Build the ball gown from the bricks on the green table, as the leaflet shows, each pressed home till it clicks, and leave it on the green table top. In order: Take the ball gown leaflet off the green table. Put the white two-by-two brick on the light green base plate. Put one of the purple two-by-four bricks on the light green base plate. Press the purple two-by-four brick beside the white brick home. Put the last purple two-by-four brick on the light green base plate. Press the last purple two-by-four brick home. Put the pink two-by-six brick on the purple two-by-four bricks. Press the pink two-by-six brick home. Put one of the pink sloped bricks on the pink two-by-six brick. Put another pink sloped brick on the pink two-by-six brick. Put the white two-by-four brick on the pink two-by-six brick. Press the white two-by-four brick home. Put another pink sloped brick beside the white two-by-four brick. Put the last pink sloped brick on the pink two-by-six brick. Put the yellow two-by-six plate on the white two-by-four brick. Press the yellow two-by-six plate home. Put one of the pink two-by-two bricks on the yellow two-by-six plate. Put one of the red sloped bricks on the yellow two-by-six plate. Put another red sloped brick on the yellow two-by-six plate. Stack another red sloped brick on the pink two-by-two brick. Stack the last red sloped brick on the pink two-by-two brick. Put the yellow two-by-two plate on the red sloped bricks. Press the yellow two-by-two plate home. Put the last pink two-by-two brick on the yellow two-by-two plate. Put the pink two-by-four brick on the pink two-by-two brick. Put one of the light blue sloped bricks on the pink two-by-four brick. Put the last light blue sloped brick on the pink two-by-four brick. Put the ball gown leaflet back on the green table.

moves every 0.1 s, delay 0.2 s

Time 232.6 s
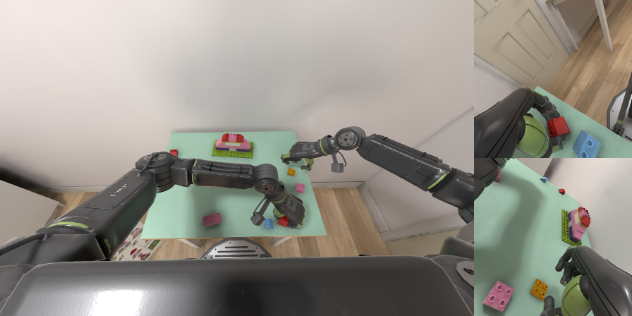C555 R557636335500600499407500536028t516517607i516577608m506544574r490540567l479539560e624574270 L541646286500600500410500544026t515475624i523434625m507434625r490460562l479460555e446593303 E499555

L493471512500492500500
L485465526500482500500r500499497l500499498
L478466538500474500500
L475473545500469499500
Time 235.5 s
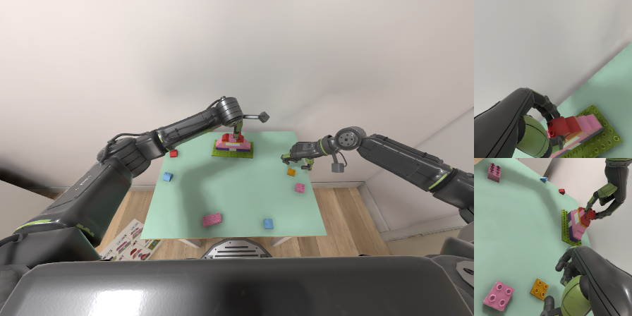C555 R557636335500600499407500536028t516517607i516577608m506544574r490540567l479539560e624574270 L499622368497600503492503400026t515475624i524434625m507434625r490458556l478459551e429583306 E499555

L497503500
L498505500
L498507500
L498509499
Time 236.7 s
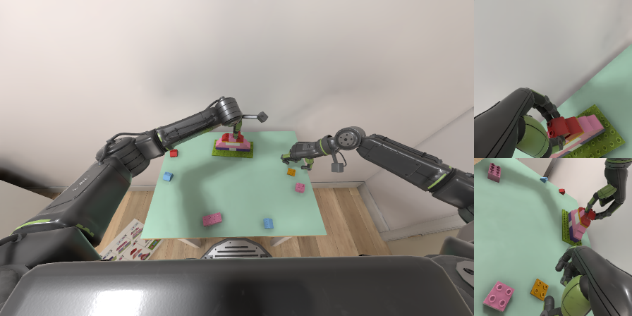C555 R557636335500600499407500536028t516517607i516577608m506544574r490540567l479539560e624574270 L498622369498600503492503400026t515476624i524435625m507435625r490458556l478459551e429582306 E499555

hold
L499500498499500501500
hold
L499500498500500500500
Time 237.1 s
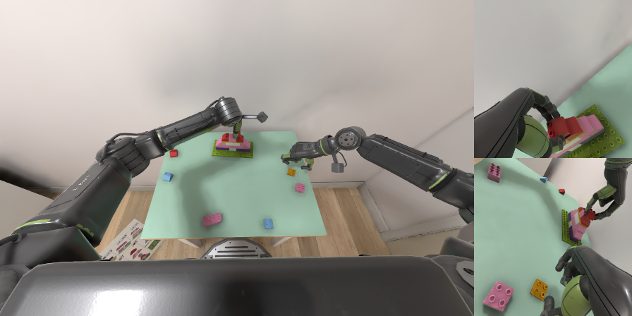C555 R557636335500600499407500536028t516517607i516577608m506544574r490540567l479539560e624574270 L498622369498600503492503400026t515476624i524435625m507435625r490458556l478459551e429582307 E499555

hold
hold
hold
L498498498502500500500
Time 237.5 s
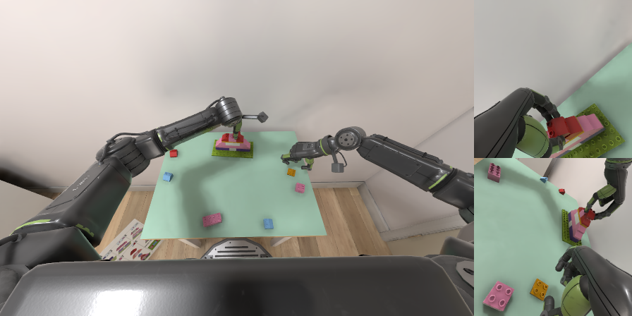C555 R557636335500600499407500536028t516517607i516577608m506544574r490540567l479539560e624574270 L498622368497600503492503400026t515476624i524435625m507435625r490458556l478459551e429582307 E499555

L498497498504500501500
hold
L499499500
L499500500
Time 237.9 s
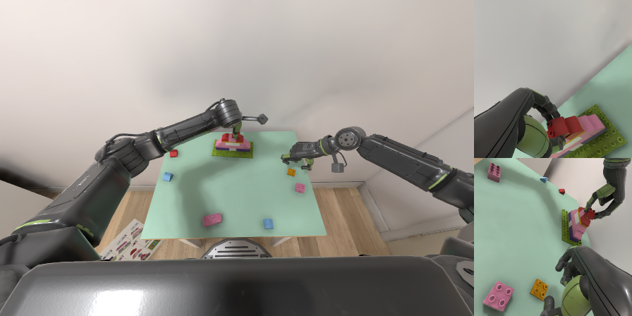C555 R557636335500600499407500536028t516517607i516577608m506544574r490540567l479539560e624574270 L498622368496600506492506401026t515476624i524435625m507435625r490458556l478459551e429582306 E499555

L499500499
L499499498
L499499497
L499500497
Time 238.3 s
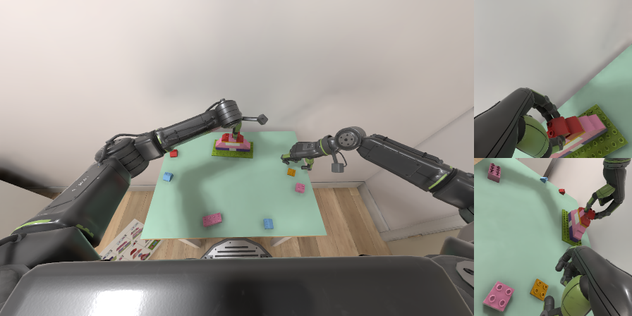C555 R557636335500600499407500536028t516517607i516577608m506544574r490540567l479539560e624574270 L498622368496600506492506401026t515476624i524435625m507435625r490458556l478459551e428582306 E499555

L500500498
L501500499
L501500500
hold
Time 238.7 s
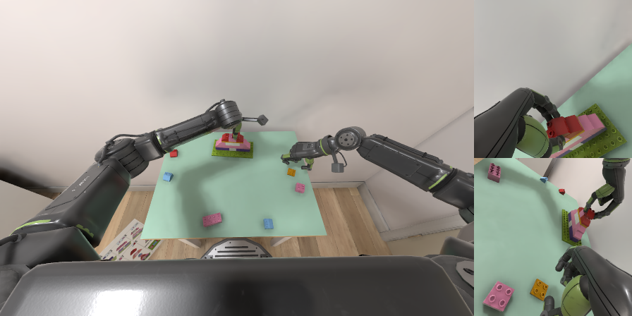C555 R557636335500600499407500536028t516517607i516577608m506544574r490540567l479539560e624574270 L498623368496600506492506401026t515476624i524435625m507435625r490458556l478459551e429583306 E499555

L499499501
hold
L498500501
L498501499
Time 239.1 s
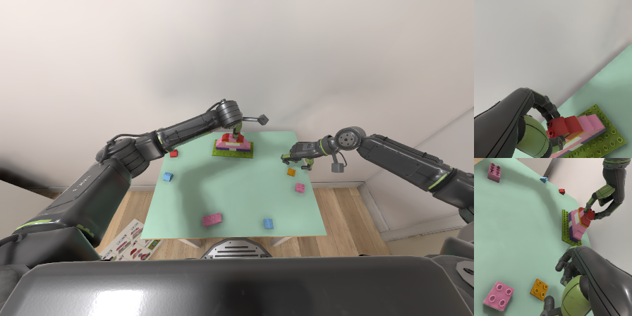C555 R557636335500600499407500536028t516517607i516577608m506544574r490540567l479539560e624574270 L498622368496600506492506401026t515476624i524435625m507435625r490458556l478459551e429583306 E499555

L498502498
L498503498
L499505498
L499506498
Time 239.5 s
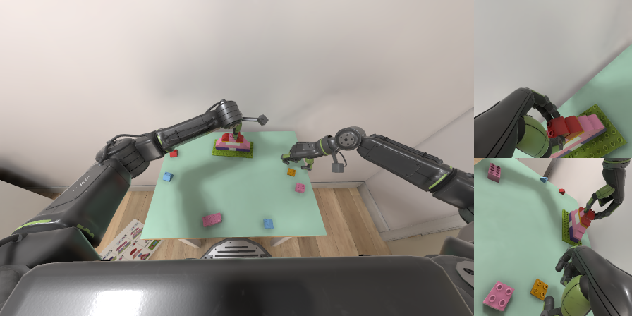C555 R557636335500600499407500536028t516517607i516577608m506544574r490540567l479539560e624574270 L498623369497600507492507401026t515476624i524435625m507435625r490458556l478459551e429583306 E499555

L499507498
L498508498
L498509498
L498509498
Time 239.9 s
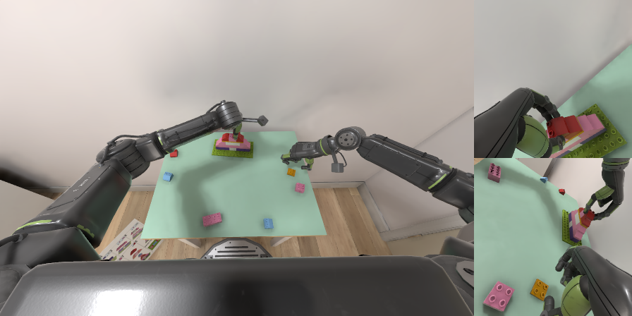C555 R557636335500600499407500536028t516517607i516577608m506544574r490540567l479539560e624574270 L498624369497600507492507401026t515476624i524435625m507435625r490458556l478459551e429583306 E499555

L498510498
L499511498
L498513498
L498514498
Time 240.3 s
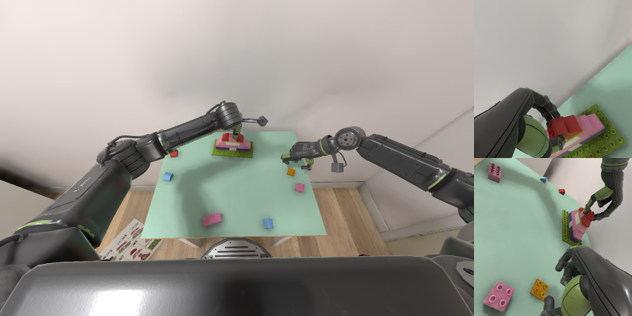C555 R557636335500600499407500536028t516517607i516577608m506544574r490540567l479539560e624574271 L498624369497600507492507401026t514476624i524435625m507435625r490458556l478459551e429584307 E499555

L499499500500500500500
hold
hold
hold
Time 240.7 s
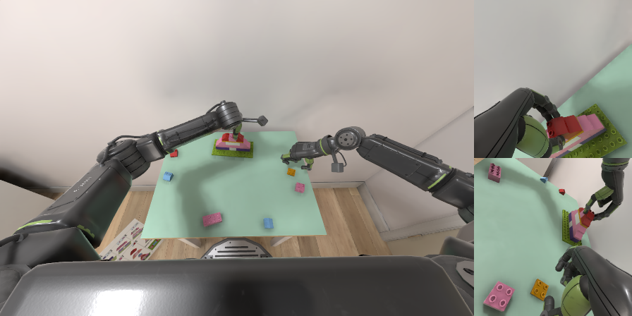C555 R557636335500600499407500536028t516517607i516577608m506544574r490540567l479539560e624574270 L498624369497600507492507401026t515476624i524435625m507435625r490458556l478459551e429584306 E499555

hold
hold
hold
hold
hold
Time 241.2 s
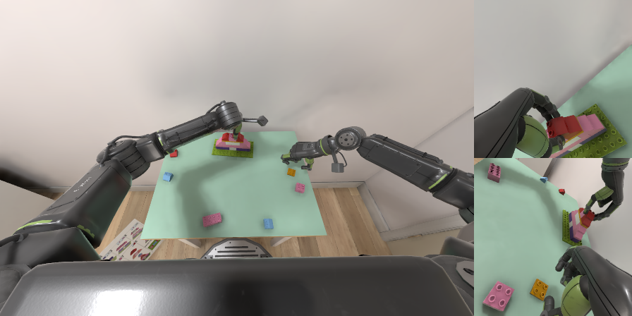C555 R557636335500600499407500536028t516517607i516577608m506544574r490540567l479539560e624574270 L498624369497600507492507401026t515476624i524435625m507435625r490458556l478459551e429584306 E499555

Le499494503
Le497482507
Le495474509
Le496472509
L499500499e499472509
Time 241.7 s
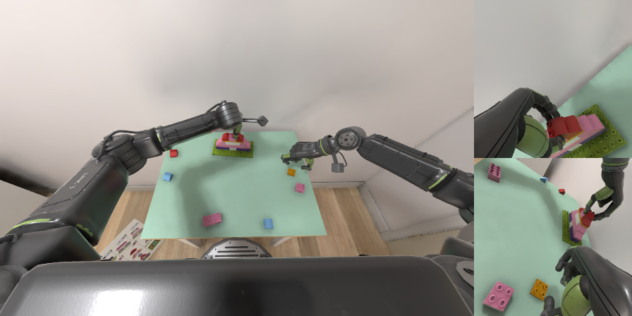C555 R557636335500600499407500536028t516517607i516577608m506544574r490540567l479539560e624574270 L498624369497600508492507401026t514476624i524435625m507435625r490458556l478459551e427577308 E499555

Le501472508
Le503473507
Le504474506
hold
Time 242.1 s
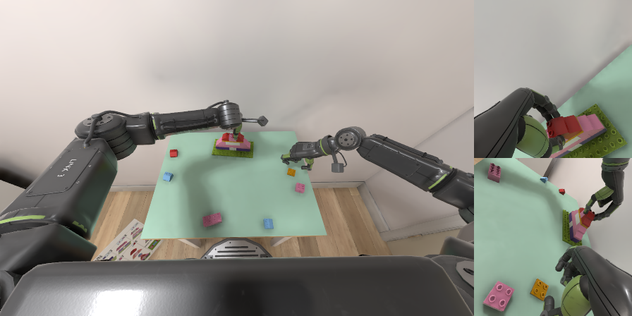C555 R557636335500600499407500536028t516517607i516577608m506544574r490540567l479539560e624574270 L498624369497600508492507401026t515476624i524435625m507435625r490458556l478459551e427564312 E499555

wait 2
L499499499t502484496i499507498m499508497r500499500
L499498499t500497500i500501500m500501500r500500499
Lt500502500i500498500m500498500r500501500
L499498499t500504500i500496500m500496500r500501500
L499498499t500507500i500492500m500491500r500500502l500500501
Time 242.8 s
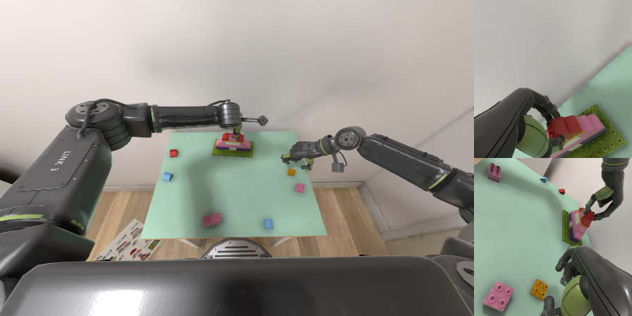C555 R557635335500600499407500536028t516517607i516577608m506544574r490540567l479539560e624574270 L498623369497600507492507401029t514477625i524434625m507433625r490458556l478459551e427560312 E499555

L498496499500499500500t500513499i500486500m500485499r500500504l500501504
L493487499500496500500t500509500i500489500m500488500r500501503l500501503
L486478498500490500500t501504500m500494500r500501506l501502506
L470480496499479500500
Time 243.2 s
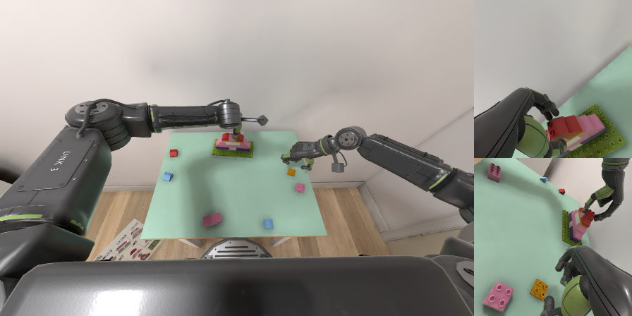C555 R557635335500600499407500536028t516517607i516577608m506544574r490540567l479539560e624574270 L498622369497600507493507400049t514486624i524423625m507422625r490459559l478460554e427559312 E499555

L456488495499470499500r500500504l501501504e487493497
L449498494499466499500r500500502e486498496
L447504494498464499500r500500502e486504495
L447508494498463499500e488508495
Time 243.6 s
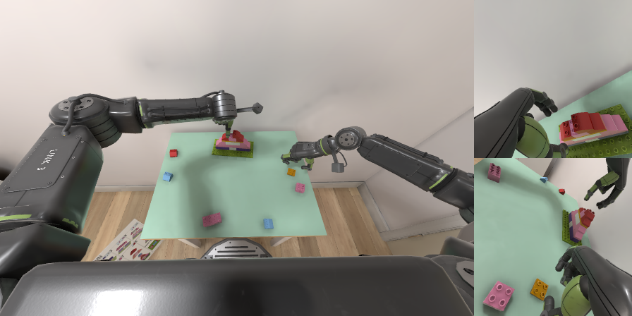C555 R557636335500600499407500536028t516517607i516577608m506544574r490540567l479539560e624574270 L483616367496600505528506404054t515488624i524419625m507419625r490460564l479461559e421557311 E499555

L448509495499464499500e489509495
L448510495499464499500e488509494
L447510494499464499500e487510493
L447510494500464499500e488510493
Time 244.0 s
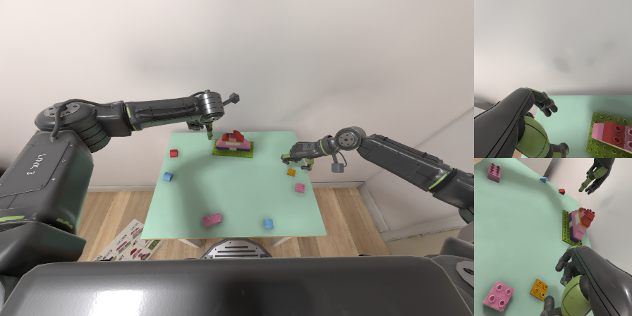C555 R557636335500600499407500536028t516517607i516577608m506544574r490540567l479539560e624574270 L460619365497600501574503433054t515488624i524419625m507419625r490460566l479461559e415561308 E499555

L447514494500464499500e489511493
L449520495500465498500e491514493
L453526495500468499500e493515493
L467527496500478500500
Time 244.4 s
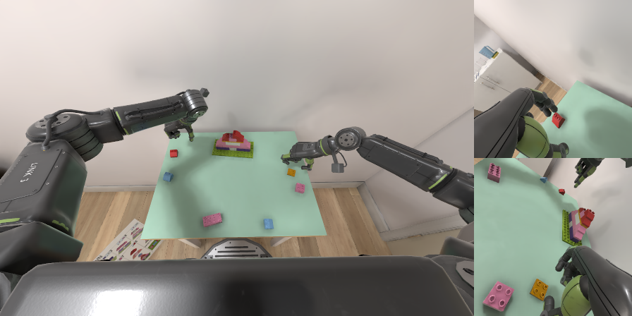C555 R557636335500600499407500536028t516517607i516577608m506544574r490540567l479539560e624574270 L437625362499600500598501482054t515488624i524419625m507419625r490460566l479461559e409566304 E499555

L484525497500489500500
L495515498501496500500
L499504499
L499498499500500500500
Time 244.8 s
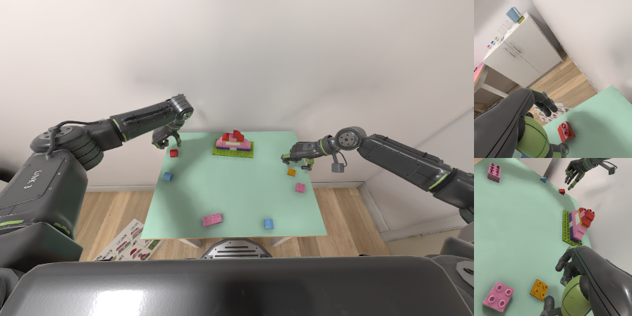C555 R557636335500600499407500536028t516517607i516577608m506544574r490540567l479539560e625574270 L426637361500600500599500511054t515488624i524419625m507419625r490460566l479461559e409571303 E499555

hold
L500500499
L500509497
L500518494
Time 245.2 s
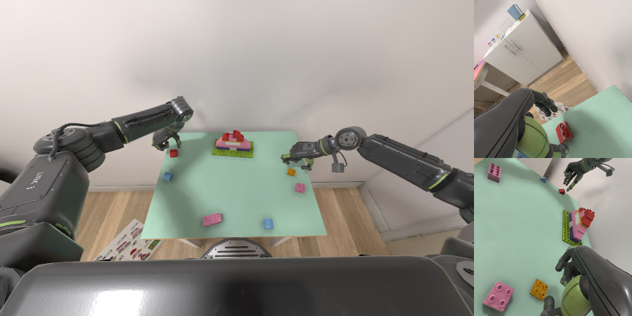C555 R557636335500600499407500536028t516517607i516577608m506544574r490540567l479539560e624574270 L425637361500600500599500511054t515488624i524419625m507419625r490460566l479461559e409571303 E499555

L500520494
L499518497
L499511499
hold
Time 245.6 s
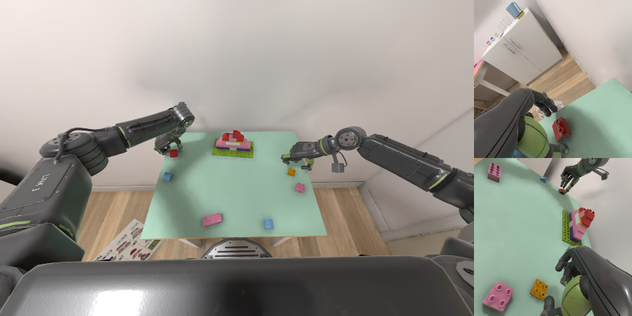C555 R557636335500600499407500536028t516517607i516577608m506544574r490540567l479539560e624574270 L426644359500600500599500511054t515488624i524419625m507419625r490460566l479461559e410575302 E499555

hold
Lm499500500
Lt500495500i500505500m500505500
hold
L500499499t500495500m500505500
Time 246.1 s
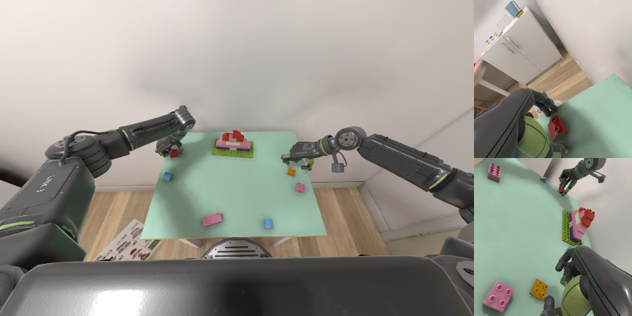C555 R557636335500600499407500536028t516517607i516577608m506544574r490540567l479539560e624574270 L425646359500600500599500511050t515486625i524422625m506421625r490460566l479461559e410576302 E499555

Lt500496500i500504500m500505500
Lt500496500i500504500m500505500
Lt500496500i500504500m500505500
Lt499496500i500504500m500505500
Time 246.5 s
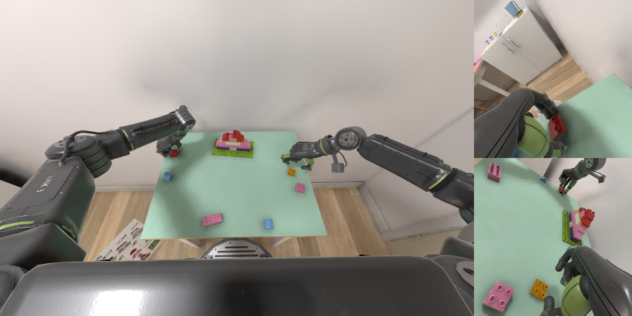C555 R557636335500600499407500536028t516517607i516577608m506544574r490540567l479539560e624574270 L426646359500600500599500511039t516481625i524427625m506427625r490460566l479461559e410576302 E499555

Lt499496500i500504500m500505500
Lt500495500i500504500m500505500
Lt500495500i500504500m500505500
Lt500499500i500504500m499500500
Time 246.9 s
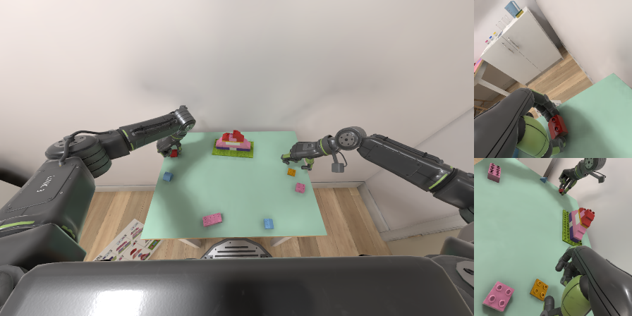C555 R557636335500600499407500536028t516517607i516577608m506544574r490540567l479539560e624574270 L426646359500600500599500511031t515477625i524431625m506432625r490460566l479461559e410576302 E499555

Li500501501m500499500
Lt501489497i499503499m500505498r500500499
Lt502478494i499507497m500510496r500500497l500500498
Lt503472491i498511496m499513495l501500497
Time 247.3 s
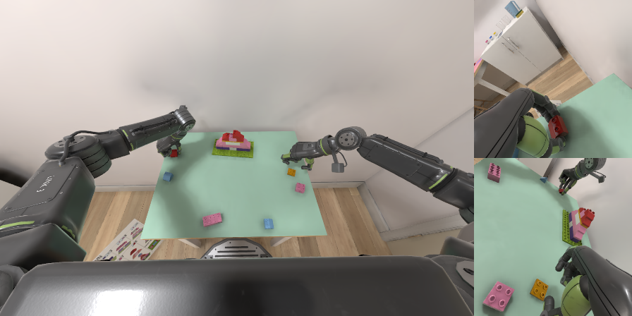C555 R557636335500600499407500536028t516517607i516577608m506544574r490540567l479539560e624574270 L426646359500600500599500511029t515477625i524433626m506433625r490460566l479461559e410576302 E499555

Lt502474492i498512497m499513495r500500497
Lt502475492r500500497l501499497
Li499512497
Lr500500497l500500498
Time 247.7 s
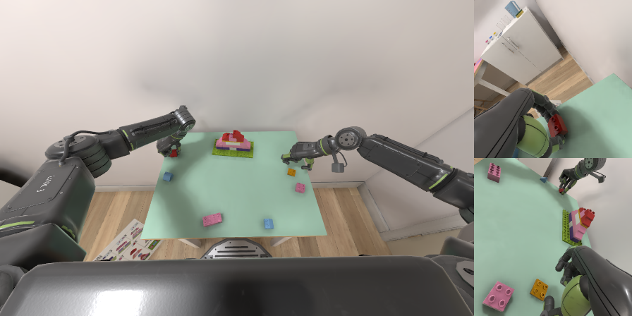C555 R557636335500600499407500536028t516517607i516577608m506544574r490540567l479539560e624574270 L426646359500600500599500511026t515474624i523433625m506433625r490460562l479461556e410576302 E499555

Lr500500497l500500498
hold
hold
Lr500499498l500499498
hold
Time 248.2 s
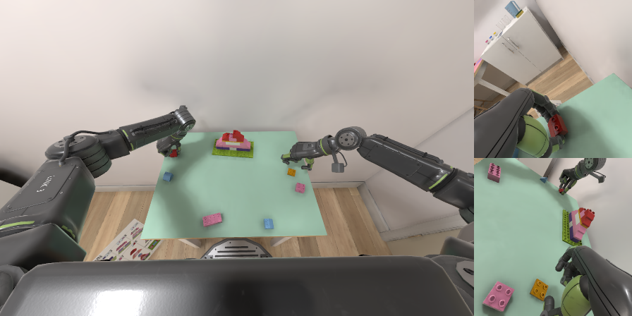C555 R557636335500600499407500536028t516517607i516577608m506544574r490540567l479539560e624574270 L426646359500600500599500511026t515474624i524433625m506433625r490459558l479460552e410576302 E499555

hold
Lr499499499l500499499
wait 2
L503486500500503500500t501476492r500498499l500499500
L509473500500508500500
L522467502500519500500e496481504
L534469504500529500500e500480506
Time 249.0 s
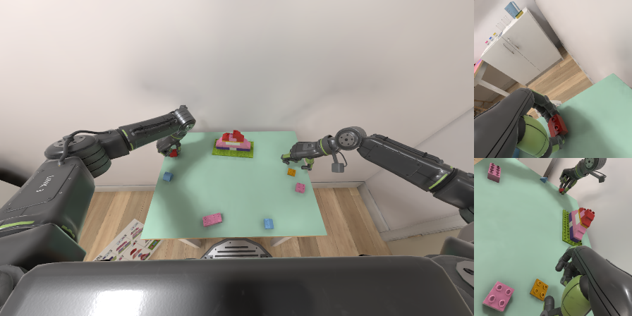C555 R557636335500600499407500536028t516517607i516577608m506544574r490540567l479539560e624574270 L428640359500600500600500505026t515474624i524433625m506433625r490457556l478458551e409573302 E499555

L541474505500534500500e503483506
L543481505500536500500
L543485506500536500500
L543486506500536499500
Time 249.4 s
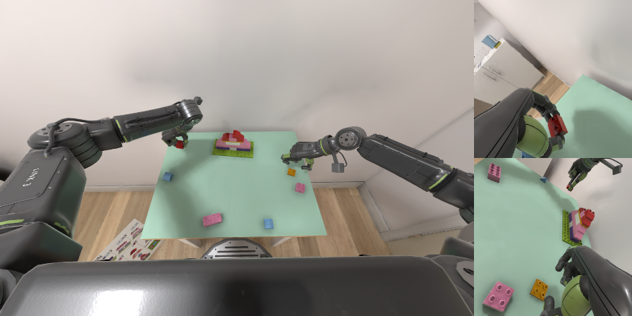C555 R557636335500600499407500536028t516517607i516577608m506544574r490540567l479539560e624574270 L445629362499600500591500458026t515474624i524433625m506433625r490457556l478458551e409566305 E499555

L543486505501535499500e508489506
L543487505501535500500e507489505
L542487505501536500500e508492505
L543487505500536499500e507493504
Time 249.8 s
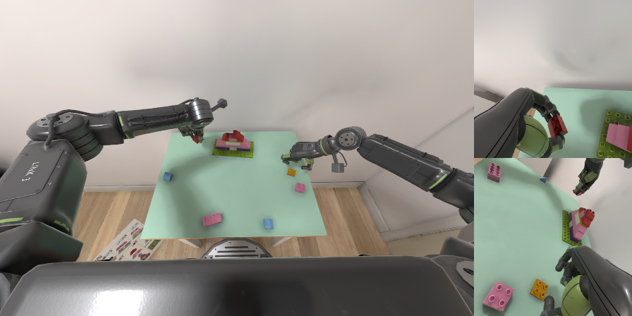C555 R557636335500600499407500536028t516517607i516577608m506544574r490540567l479539560e624574270 L462625365499600500561501421026t515474624i524433625m506433625r490457556l478458551e412561307 E499555

L541488506500535499500e507492504
L539490505501533499500e508494504
L531497504501526499500e510500504
L520502503500517499500e508501503
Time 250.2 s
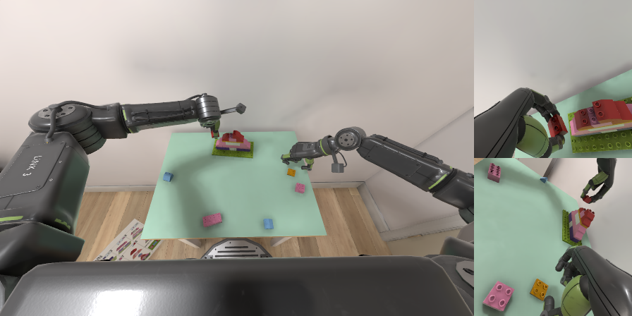C555 R557636335500600499407500536028t516517607i516577608m506544574r490540567l479539560e624574270 L481620368499600500511500401026t515474624i524433625m506433625r490457556l478458551e416558309 E499555

L510503501500509499500e503501501
Le500500500
hold
hold
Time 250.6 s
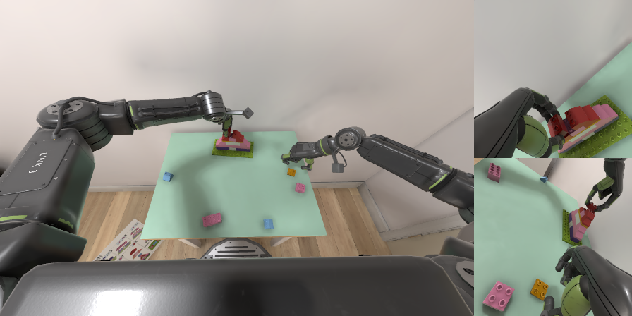C555 R557636335500600499407500536028t516517607i516577608m506544574r490540567l479539560e624574270 L489620369499600501488501401026t515474624i524433625m506433625r490457556l478458551e418558310 E499555

hold
L499499499
L500500498
L501501498501500500500
L503502497
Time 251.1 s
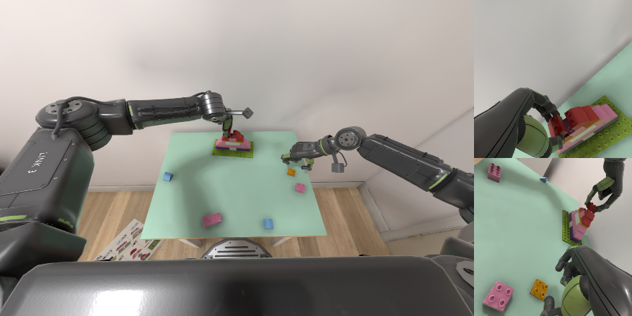C555 R557636335500600499407500536028t516517607i516577608m506544574r490540567l479539560e624574270 L489621369500600501488501401026t515474624i524433625m506433625r490457556l478458551e418558310 E499555

L503503497501501500500
L503503497
L503502499
L502502500
